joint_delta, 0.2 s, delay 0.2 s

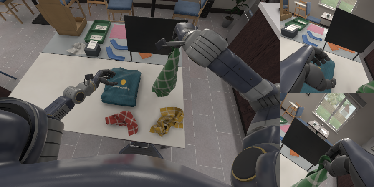R joints 33 69 -70 117 22 -87 58, 531 -77 1342, 42 5 -91, 90 10 42, 0, tips 15 46 121, 20 58 125, 4 57 124, -13 54 122, -28 56 109. L joints 103 49 -120 105 54 -16 54, 469 215 1120, 35 -74 -57, -90 -43 0, 52, tips 15 -13 124, 21 -80 126, 4 -80 125, -12 -81 122, -28 -83 110. Torso joints 839. Base. Head 8 62. Camera 97 10 1681, 46 7 -88, 14 -99 0

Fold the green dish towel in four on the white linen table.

R562488513505580605403500t503510495i500490496m500498499r500501500l500500500 L500500501501500499500501t500500500i500500500m500501500r500500500l500501500 B500500500
